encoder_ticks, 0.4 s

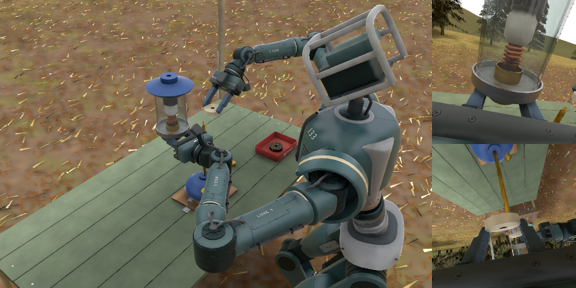R joints 120 56 -109 108 -50 45 -28, 481 -109 351, 27 72 -64, -93 36 1, 53. L joints 89 57 -92 132 -5 -50 -87, 522 107 361, 91 -42 0, -42 -91 0, 46. Torso joints 325. Base. Camera 16 1013 1015, 31 -77 -56, -93 -37 0
3416,2684,813,3278,1474,2562,1732,53,3056,2697,996,3548,1991,1479,1055,46,325,0,0,2048

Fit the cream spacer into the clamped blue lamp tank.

3437,2685,795,3300,1483,2552,1735,43,3056,2698,997,3550,1989,1478,1056,36,325,0,0,2048
